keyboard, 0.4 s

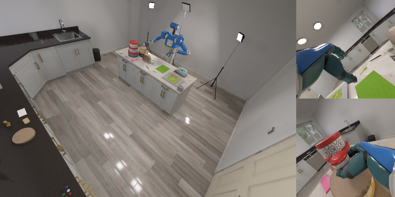R 62 1271 3015, -49 33 -80, -85 1 53, 55, tips 15 13 124, 21 82 125, 4 82 125. L 600 1256 2582, -50 77 -39, 61 64 47, 79, tips 15 0 125, 21 -94 125, 4 -94 125. Base. Camera 1527, 9 72 69, 99 -12 0

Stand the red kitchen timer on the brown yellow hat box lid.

R> a10 f2 s7 x15
